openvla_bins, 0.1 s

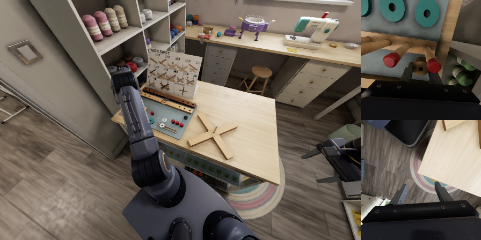R 470 169 423, 0 59 81, -7 -81 59, 70. L -340 -161 910, 0 59 80, -93 -30 22, 37. Base. Head 37 54. Camera 673, 0 -59 -81

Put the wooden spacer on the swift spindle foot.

128 128 128 128 128 128 162 128 128 128 128 128 128 1 128 128 128 128 128
